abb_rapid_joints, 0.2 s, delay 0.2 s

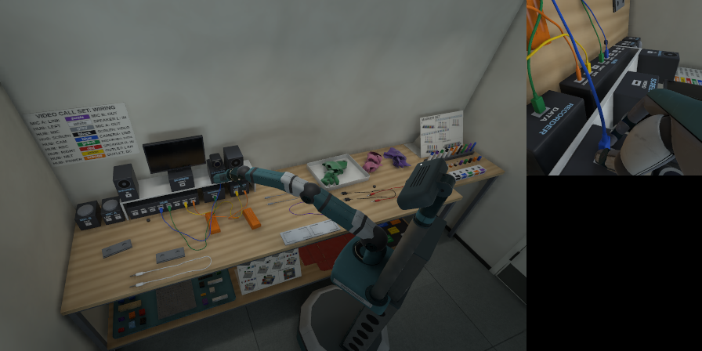R joints -11 64 38 19 -65, 908 148 194, 65 -43 -63, 53 85 -2, 3, tips 18 34 124, 16 59 126, 7 45 63. Torso joints 575. Base. Camera -43 929 1282, 47 -59 -66, -76 -65 3
MoveAbsJ [-11.4,63.7,38.2,19.0,-65.0], vmax, fine, tool0;
g_MoveTo 2.9;
Set_thumb [17.6,33.9,123.6];
Set_index [15.9,58.9,126.1];
Set_middle [6.7,44.9,62.5];
Set_torso [575.1];
Set_base [0.0,0.0,0.0];

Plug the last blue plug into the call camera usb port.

MoveAbsJ [-11.0,64.0,38.0,18.8,-65.0], vmax, fine, tool0;
g_MoveTo 0.0;
Set_thumb [19.0,56.9,113.5];
Set_index [20.7,32.3,113.6];
Set_middle [6.7,44.8,62.4];
Set_base [0.1,0.0,0.0];
